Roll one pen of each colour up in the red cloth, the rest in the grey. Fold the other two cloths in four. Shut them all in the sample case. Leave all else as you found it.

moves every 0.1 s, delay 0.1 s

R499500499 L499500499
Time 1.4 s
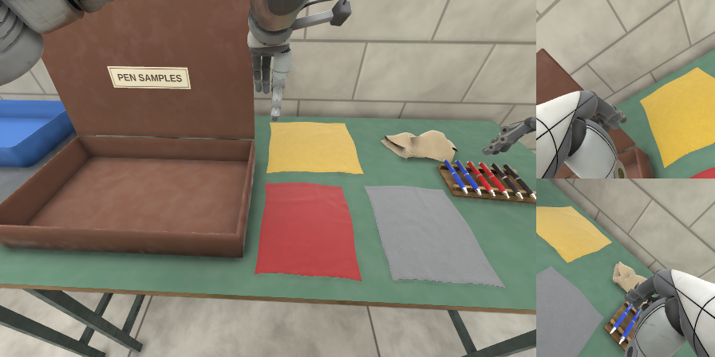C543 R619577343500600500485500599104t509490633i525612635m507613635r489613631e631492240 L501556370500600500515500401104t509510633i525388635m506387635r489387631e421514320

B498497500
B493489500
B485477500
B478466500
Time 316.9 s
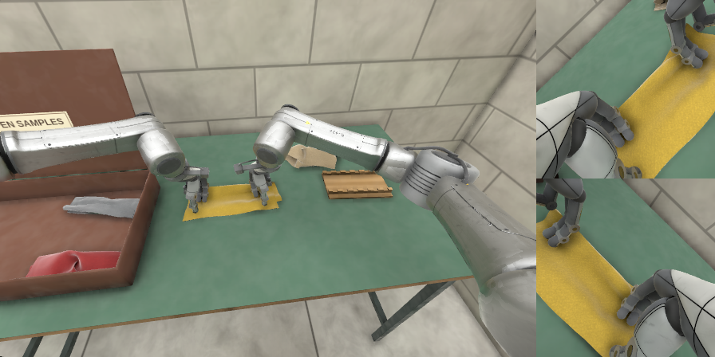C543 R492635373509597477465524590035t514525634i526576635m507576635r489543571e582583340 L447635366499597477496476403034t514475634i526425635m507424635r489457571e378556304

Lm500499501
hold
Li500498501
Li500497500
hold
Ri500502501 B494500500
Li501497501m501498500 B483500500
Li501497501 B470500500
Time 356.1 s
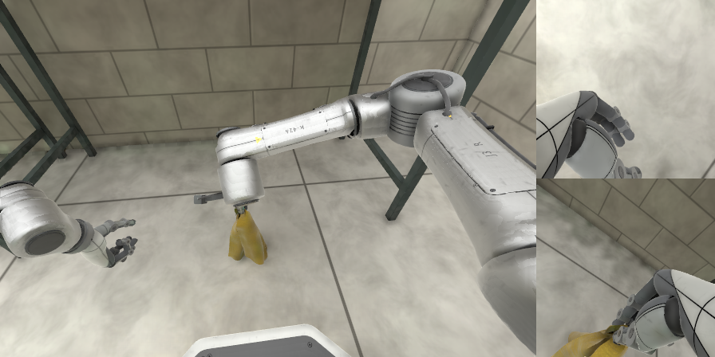C543 R481628358499600502489498599000t517544635i526558637m508553636r489547560e563549348 L409634339524550583513413548035t514475634i526424636m507424635r489457571e348563250

R517472493498497500500t503526489e521480495
R514475494498497500500t503526489e520483496
R511484495t503527489e513488496
R508487497500499499500t503527489e509489497
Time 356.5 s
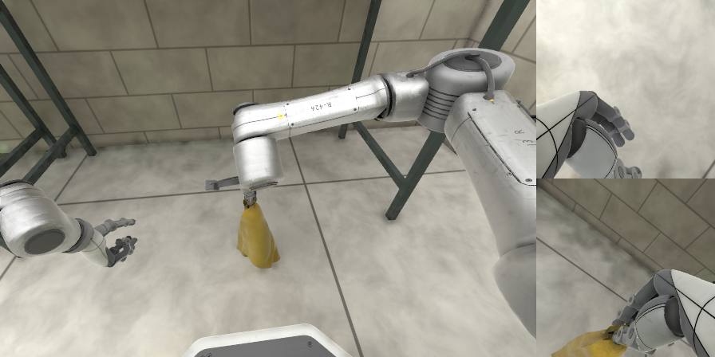C543 R488617356499600501485499599000t517544635i526558637m508553636r489547560e573542346 L409634339524550583513413548035t514475634i526424636m507424635r489457571e348564250

R505495498500499499500t503526489
R502496499t503526489
Rt503527489
Rt503527489
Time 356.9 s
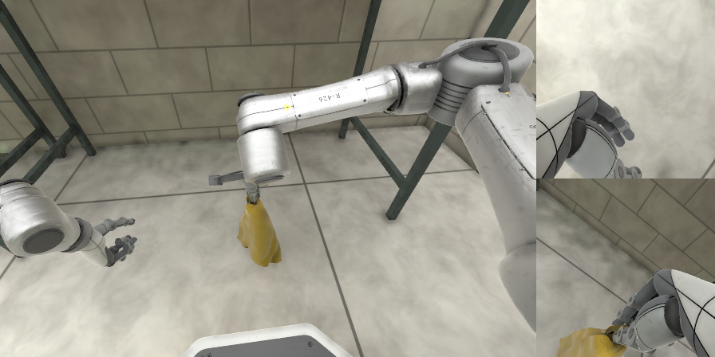C543 R489613355500600501484499599000t517544635i526558637m508553636r489547560e576537345 L409633339524550583513413548035t514475634i526424636m507424635r489457571e348563250

Rt503526489
Rt503526489
Rt503526489
Rt503527489
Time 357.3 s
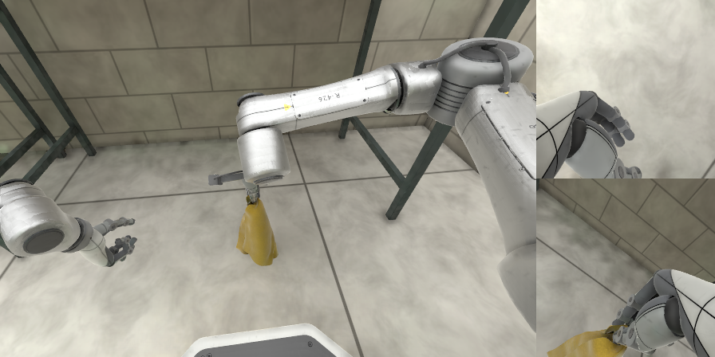C543 R489613355500600501484499599000t517544635i526558637m508553636r489547560e575537345 L409633339524550583513413548035t514475634i526424636m507424635r489457571e348563250

Rt503527489
Rt503526489
Rt503526489
Rt503526489
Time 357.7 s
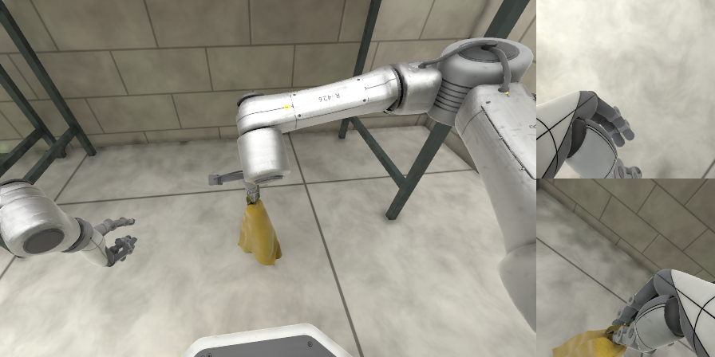C543 R489613355500600501484499599000t517544635i526558637m508553636r489547560e575537345 L409633339524550583513413548035t514475634i526424636m507424635r489457571e348563250

Rt503527489
Rt503527489
Rt503526489
Rt503526489
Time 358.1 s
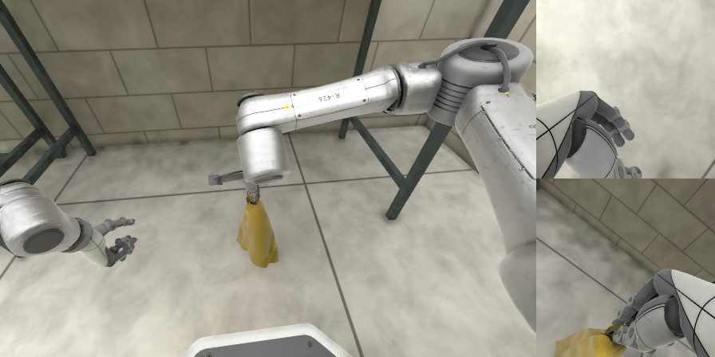C543 R489613355500600501484499599000t517544635i526558637m508553636r489547560e575537345 L409633339524550583513413548035t514475634i526424636m507424635r489457571e348563250

Rt503526489
Rt503527489
Rt503527489
Rt503526489
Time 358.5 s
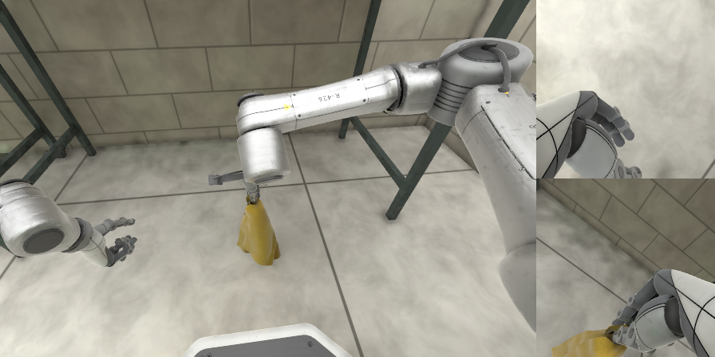C543 R489613355500600501484499599000t517544635i526558637m508553636r489547560e575537345 L409633339524550583513413548035t514475634i526424636m507424635r489457571e348563250

Rt503526489
Rt503526489
Rt503527489
Rt503527489
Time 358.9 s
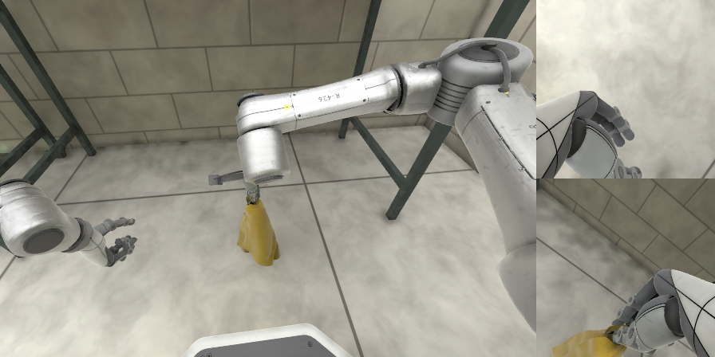C543 R489613355500600501484499599000t517544635i526558637m508553636r489547560e575537345 L409633339524550583513413548035t514475634i526424636m507424635r489457571e348563250

Rt503526489
Rt503526489
Rt503526489
Rt503527489
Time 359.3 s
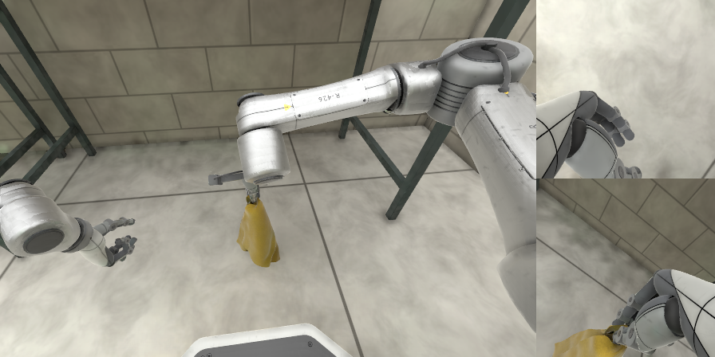C543 R489613355500600501484499599000t517544635i526558637m508553636r489547560e575537345 L409633339524550583513413548035t514475634i526424636m507424635r489457571e348563250

Rt503527489
Rt503526489
Rt503526489
Rt503526489
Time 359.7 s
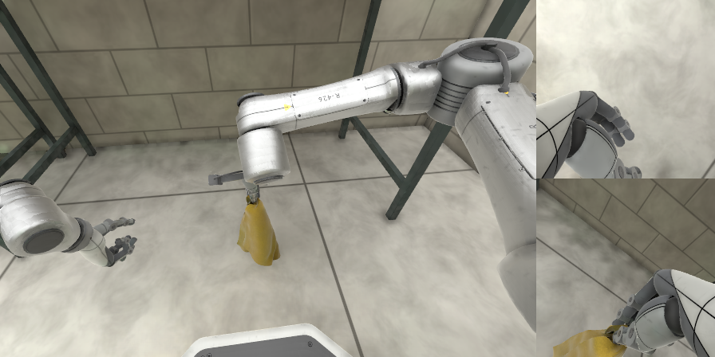C543 R489613355500600501484499599000t517544635i526558637m508553636r489547560e575537345 L409633339524550583513413548035t514475634i526424636m507424635r489457571e348563250

Rt503527489
Rt503527489
Rt503526489
Rt503526489
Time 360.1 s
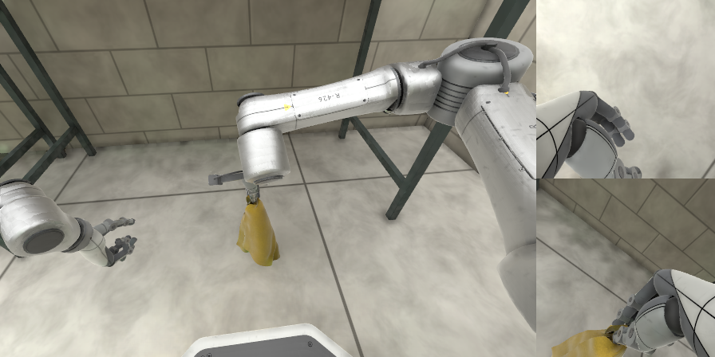C543 R489613355500600501484499599000t517544635i526558637m508553636r489547560e575537345 L409633339524550583513413548035t514475634i526424636m507424635r489457571e348563250

Rt503526489
Rt503527489
Rt503527489
Rt503526489
R501500496t503526489
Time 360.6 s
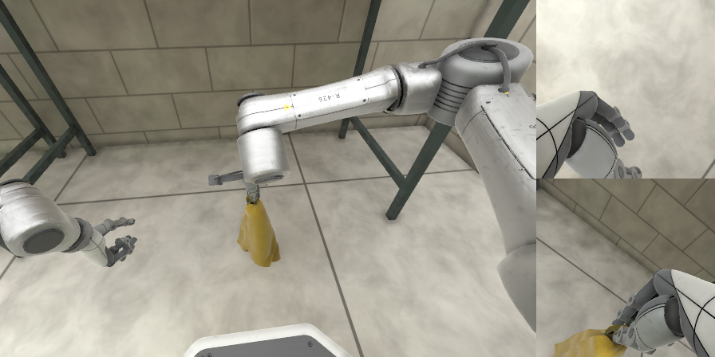C543 R489613355500600501484499599000t517544635i526558637m508553636r489547560e575537345 L409633339524550583513413548035t514475634i526424636m507424635r489457571e348563250

R502500489t503526489
R502500484t503527489
R502501482t503527489
R502501482t503526489
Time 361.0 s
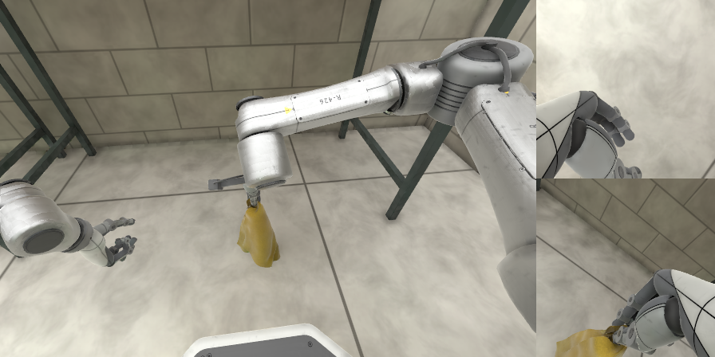C543 R490613351500600501484499599000t517544635i526558637m508553636r489547560e575537345 L409633339524550583513413548035t514475634i526424636m507424635r489457571e348563250

R502501482t503526489
R502500486t503526489
Rt503527489
Rt503527489
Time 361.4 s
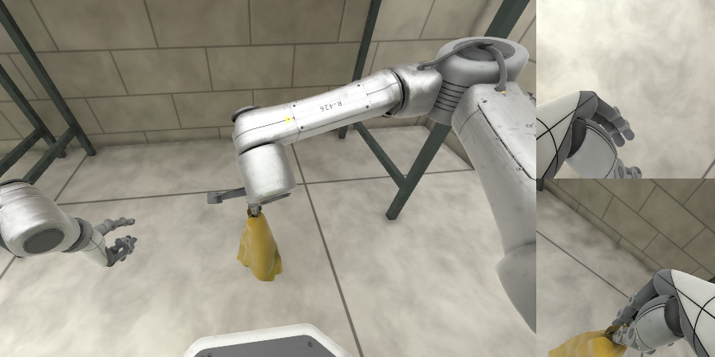C543 R491613345500600501484499599000t517544635i526558637m508553636r489547560e574537346 L409633339524550583513413548035t514475634i526424636m507424635r489457571e348563250

Rt503526489
Rt503526489
Rt503526489
Rt503527489
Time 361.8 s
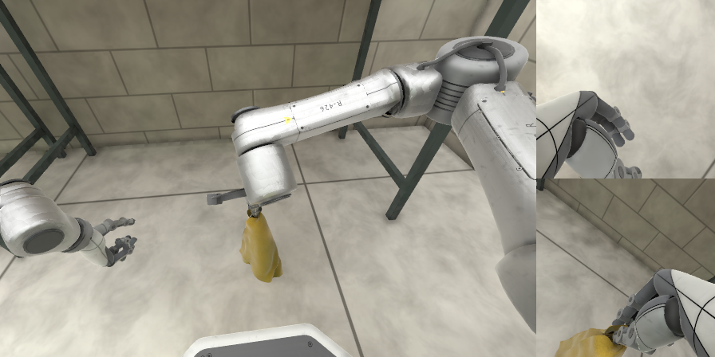C543 R491613344500600501484499599000t517544635i526558637m508553636r489547560e574537346 L409633339524550583513413548035t514475634i526424636m507424635r489457571e348563250

Rt503527489
Rt503526489e501501500 Le501498500
R500499499t503526489 L500498500
R500496499t503526489e501496500 L500496500e500495500
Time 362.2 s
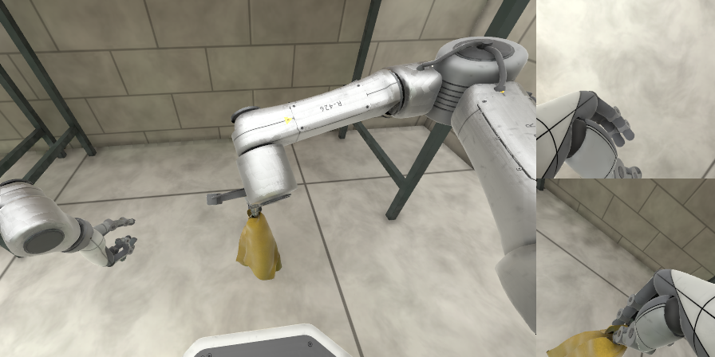C543 R491613344500600501484499599000t517544635i526558637m508553636r489547560e574538346 L409633339524550583513413548035t514475634i526424636m507424635r489457571e348563250

R500493499t503527489e501492500 L500493500e500493500
R501489500t503527489e501488500 L500488500e500489500
R501486500t503526489e501485500 L501485500e500485500
R500483500t503526489e501483500 L501483499e501482500
